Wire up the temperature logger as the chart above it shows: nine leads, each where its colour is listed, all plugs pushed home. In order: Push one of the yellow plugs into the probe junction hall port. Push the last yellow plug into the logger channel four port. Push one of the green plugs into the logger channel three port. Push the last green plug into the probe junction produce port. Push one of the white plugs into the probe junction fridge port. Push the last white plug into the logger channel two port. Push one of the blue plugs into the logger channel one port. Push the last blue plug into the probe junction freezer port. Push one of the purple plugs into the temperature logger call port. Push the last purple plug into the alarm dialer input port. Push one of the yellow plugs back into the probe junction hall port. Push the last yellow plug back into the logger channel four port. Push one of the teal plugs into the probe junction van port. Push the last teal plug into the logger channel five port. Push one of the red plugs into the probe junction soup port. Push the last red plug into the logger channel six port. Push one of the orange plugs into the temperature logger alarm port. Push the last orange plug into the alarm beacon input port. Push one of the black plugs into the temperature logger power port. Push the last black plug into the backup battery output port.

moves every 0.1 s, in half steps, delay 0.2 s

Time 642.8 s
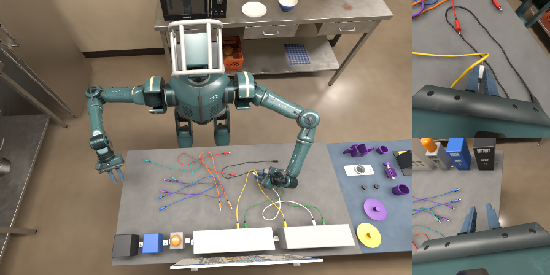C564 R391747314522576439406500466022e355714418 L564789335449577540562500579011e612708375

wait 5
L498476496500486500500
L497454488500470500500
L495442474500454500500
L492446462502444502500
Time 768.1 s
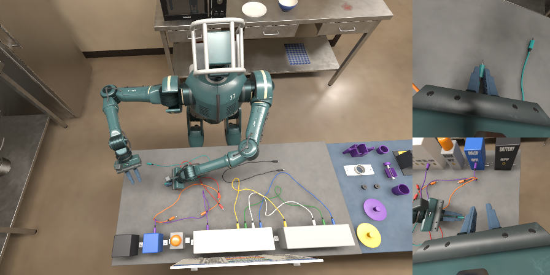C564 R411748314522577440406500465022e374713418 L441788322436576494491500600010e545718342

L599454482500470500500
L618462475502468500500
L624470475502468500500
L626476475502470500500e618480505
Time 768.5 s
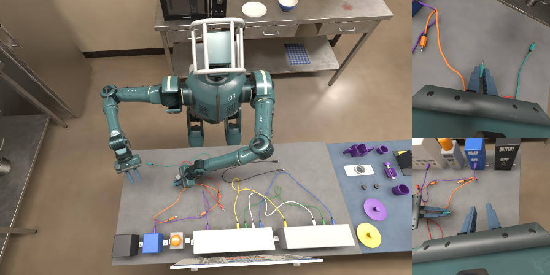C564 R411748314522577440406500465022e374713418 L460778318438576480469501595010e560701338

L626482473500470500500e611488512
L628486471500470498500
L626488471500472498500
L626492471500472500500e602500536
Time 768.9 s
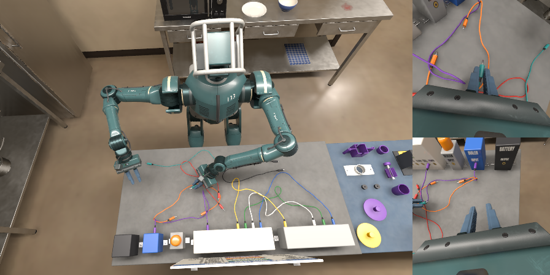C564 R411748314523576440406500465022e374713418 L486774313444576467449500586010e584698341

L626492471500470500500e600498544
L626494471500470500500e593500549
L628496471500470500500e585494553
L628498471500470500500
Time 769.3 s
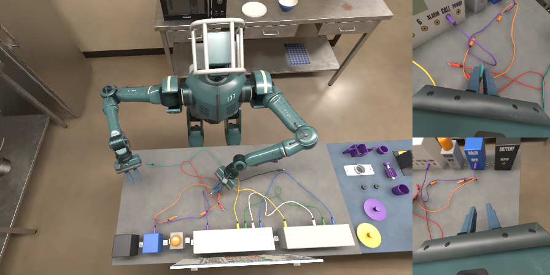C564 R411748314522577440406500465022e374714418 L513772307452576456432500574010e605698350

L628500471500470500500
L628502471500472500500e565500562
L626500469500472500500e555494559
L626500469500470500500e547496557
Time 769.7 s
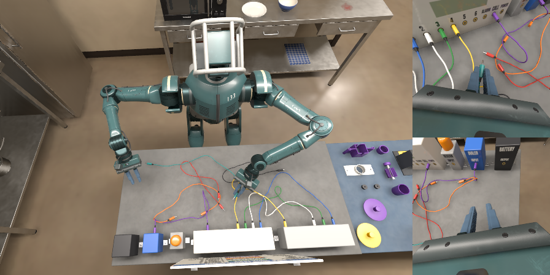C564 R411748314522577440406500465022e374713418 L540772301462575447418500558010e621698362

L626502469500470498500
L626506469500470498500
L624506467500470500500
L626506465500470500500
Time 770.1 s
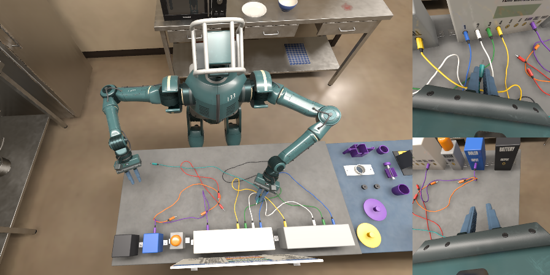C564 R411748314522577440406500465022e374713418 L563772296473576440409500541010e629697372

L626508465500470500500
L622510465500468500500
L620514463498468500500
L610516460498470500500
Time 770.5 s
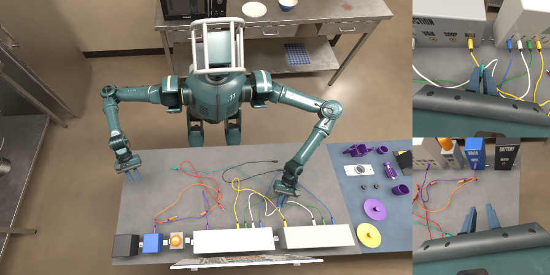C564 R411748314522577440406500465022e374713418 L593774288488576436402500518010e635700382

L594518461500474500500
L564516464500480500500
L538516470500484498500e487502477
L515510483e489496481
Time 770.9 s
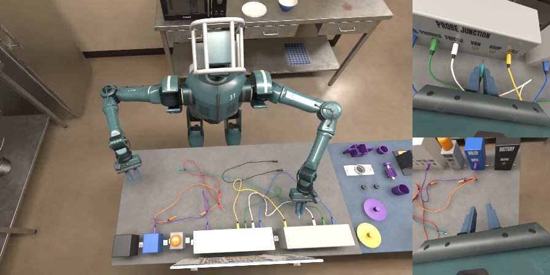C564 R411748314522577440406500465022e374713418 L612777280500575434400499499010e634703380

L504502494e496496494
hold
hold
L500502500
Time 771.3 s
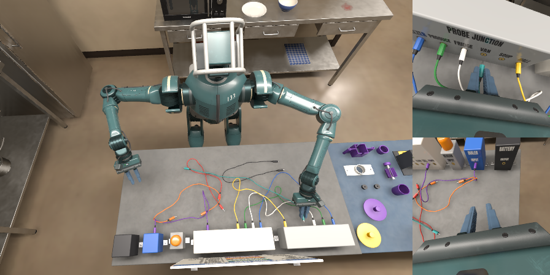C564 R411748314522577440406500465022e374713418 L614778278503575434400500495010e633702378

hold
hold
L500500498
L500502492496500500500
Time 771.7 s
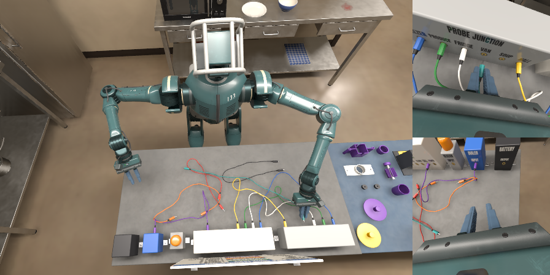C564 R411748314522577440406500465022e374713418 L615779278503575434400500495010e633702378

L503504486492498502500
L503504484
L501502486498500500500
L501500486
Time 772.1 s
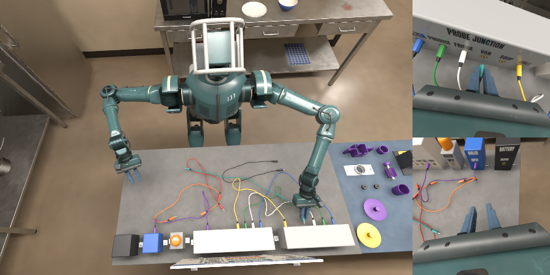C564 R411748314522577440406500465022e374713418 L615779276503573432400500494010e632704377

L501500486
L501500484
L501500480
L502496474
